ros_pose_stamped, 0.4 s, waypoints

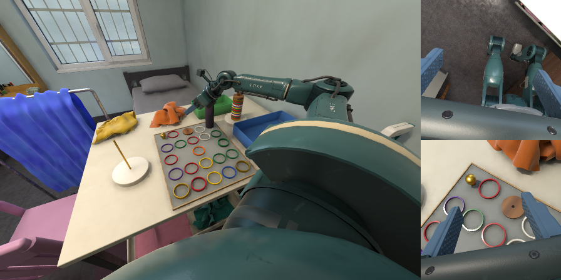R 521 -448 186, 70 26 -67, 34 -94 0, 72. L 351 225 343, 0 0 -100, 0 -100 0, 110. Base. Head -50 41. Camera 84 -64 490, 49 -58 -65, -76 -65 0
right_pose: {position: {x: 0.5214, y: -0.4479, z: 0.1861}, orientation: {x: -0.899, y: -0.159, z: -0.402, w: 0.071}}
right_gripper: {position: 0.0718}
left_pose: {position: {x: 0.3506, y: 0.2249, z: 0.3433}, orientation: {x: 1.000, y: 0.000, z: 0.000, w: 0.000}}
left_gripper: {position: 0.1100}
base: {forward: 0.0000, left: 0.0000, turn_left: 0.000}
head: {pan: -0.868, tilt: 0.711}

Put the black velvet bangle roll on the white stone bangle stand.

right_pose: {position: {x: 0.5184, y: -0.5882, z: 0.1831}, orientation: {x: -0.920, y: -0.081, z: -0.381, w: 0.028}}
left_pose: {position: {x: 0.3506, y: 0.2249, z: 0.3434}, orientation: {x: 1.000, y: 0.000, z: 0.000, w: 0.000}}
base: {forward: 0.0000, left: 0.0002, turn_left: 0.000}
head: {pan: -0.866, tilt: 0.711}
